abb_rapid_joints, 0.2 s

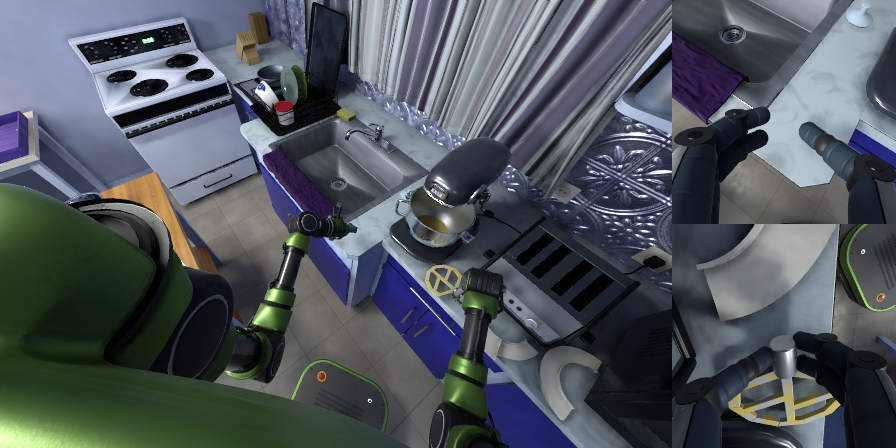R joints 1 1 97 -17 -62 -147, 541 -254 948, 3 6 -100, -87 50 0, 16, tips 0 -17 144, 12 16 146, -12 16 146. L joints 10 -2 105 50 -73 61, 600 209 1034, 71 0 -71, -1 -100 0, 26, tips 0 22 146, 12 -21 147, -12 -21 147. Torso joints 791. Base. Head 23 55. Camera 100 28 1786, 53 23 -82, 39 -92 0
T_ROB_R: MoveAbsJ [1.5,1.3,97.0,-17.5,-61.9,-146.9], vmax, fine, tool0;
T_ROB_R: g_MoveTo 15.7;
T_ROB_R: Set_thumb [0.0,-16.9,143.7];
T_ROB_R: Set_index [11.5,15.8,146.2];
T_ROB_R: Set_middle [-11.5,15.9,145.8];
T_ROB_L: MoveAbsJ [9.5,-2.3,104.7,49.5,-72.6,60.6], vmax, fine, tool0;
T_ROB_L: g_MoveTo 25.9;
T_ROB_L: Set_thumb [0.0,22.2,145.8];
T_ROB_L: Set_index [11.5,-20.6,146.9];
T_ROB_L: Set_middle [-11.5,-21.1,146.8];
Set_torso [791.1];
Set_base [0.0,0.0,0.0];
Set_head [23.2,54.8];

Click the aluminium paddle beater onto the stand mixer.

T_ROB_R: MoveAbsJ [1.4,1.6,101.7,-16.7,-66.6,-148.4], vmax, fine, tool0;
T_ROB_R: g_MoveTo 0.7;
T_ROB_R: Set_thumb [0.0,14.8,125.9];
T_ROB_R: Set_index [11.5,-12.1,132.3];
T_ROB_R: Set_middle [-11.5,-12.0,131.8];
T_ROB_L: g_MoveTo 26.0;
T_ROB_L: Set_thumb [0.0,22.1,145.8];
T_ROB_L: Set_index [11.5,-20.9,146.3];
T_ROB_L: Set_middle [-11.5,-21.6,146.5];
Set_base [-0.1,0.1,0.0];
